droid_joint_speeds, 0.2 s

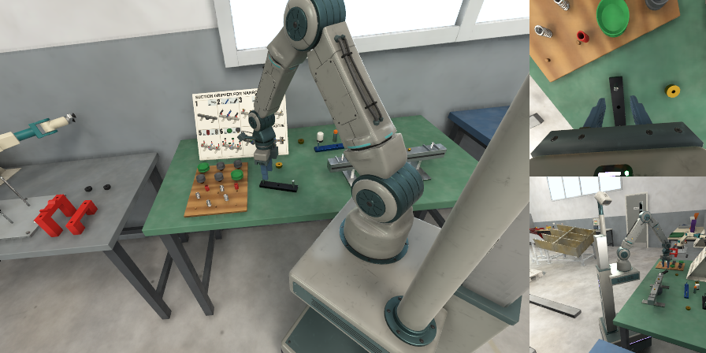R joints 10 30 0 119 0 31 -33, 491 -73 870, 0 0 -100, 40 -91 0, 44. Torso joints 514. Base. Camera -33 451 1451, 56 -54 -63, -74 -66 -9

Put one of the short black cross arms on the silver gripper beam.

[0.00, 0.12, 0.00, 0.06, 0.00, -0.18, 0.00, 0.60, 0.000, 0.000, 0.000, 0.00]
